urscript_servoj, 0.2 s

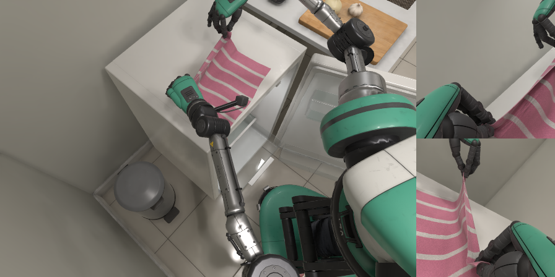R joints -41 69 83 80 112 -87 -53, 368 -624 961, 15 8 -99, 88 44 17, 0, tips 15 43 124, 22 51 126, 3 47 125, -12 46 121, -28 83 110. L joints 107 -20 -91 60 54 -27 43, 504 -402 972, 25 -47 -84, -39 75 -54, 0, tips 14 -44 124, 22 -51 126, 6 -50 126, -12 -47 122, -28 -49 109. Torso joints 158. Camera 425 42 1637, 2 -40 -92, -100 5 -5
servoj([-0.7087, 1.1983, 1.4428, 1.3998, 1.9465, -1.5101, -0.9241]) # right
rq_move(255) # right
set_thumb([0.015, 0.043, 0.124]) # right
set_index([0.022, 0.051, 0.126]) # right
set_middle([0.003, 0.047, 0.125]) # right
set_ring([-0.012, 0.046, 0.121]) # right
set_little([-0.028, 0.083, 0.110]) # right
servoj([1.8667, -0.3477, -1.5832, 1.0523, 0.9364, -0.4713, 0.7524]) # left
rq_move(255) # left
set_thumb([0.014, -0.044, 0.124]) # left
set_index([0.022, -0.051, 0.126]) # left
set_middle([0.006, -0.050, 0.126]) # left
set_ring([-0.012, -0.047, 0.122]) # left
set_little([-0.028, -0.049, 0.109]) # left
set_torso([0.158])

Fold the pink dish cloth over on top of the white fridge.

servoj([-0.7015, 1.2056, 1.4195, 1.3708, 1.9464, -1.4938, -0.9525]) # right
set_thumb([0.022, 0.084, 0.097]) # right
set_index([0.018, 0.023, 0.111]) # right
set_middle([0.006, 0.035, 0.118]) # right
set_ring([-0.012, 0.047, 0.121]) # right
set_little([-0.028, 0.084, 0.110]) # right
servoj([1.8240, -0.3541, -1.5765, 1.0454, 0.8045, -0.4440, 0.8341]) # left
rq_move(254) # left
set_thumb([0.021, -0.087, 0.096]) # left
set_index([0.018, -0.023, 0.111]) # left
set_middle([0.005, -0.037, 0.118]) # left
